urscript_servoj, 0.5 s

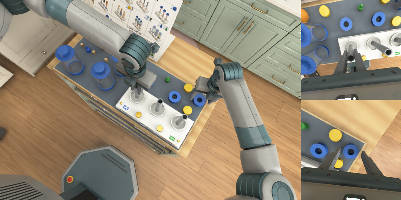R joints 75 33 -82 78 78 -88 25, 703 -230 45, 0 0 -100, 33 -94 0, 75. L joints 98 18 -103 105 94 -78 85, 549 17 137, 0 0 -100, 0 -100 0, 22. Torso joints 802. Base. Camera 350 -139 785, 28 13 -95, 55 -83 5
servoj([1.3171, 0.5717, -1.4257, 1.3679, 1.3579, -1.5329, 0.4444]) # right
rq_move(105) # right
servoj([1.7065, 0.3192, -1.7989, 1.8293, 1.6485, -1.3595, 1.4827]) # left
rq_move(211) # left
set_torso([0.802])
set_base([0.000, 0.000, 0.0000])

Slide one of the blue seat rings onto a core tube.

servoj([1.3021, 0.5681, -1.4279, 1.3572, 1.3469, -1.5176, 0.4381]) # right
servoj([1.7002, 0.3177, -1.8027, 1.8305, 1.6397, -1.3564, 1.4865]) # left
rq_move(255) # left
set_base([0.000, 0.000, -0.0003])
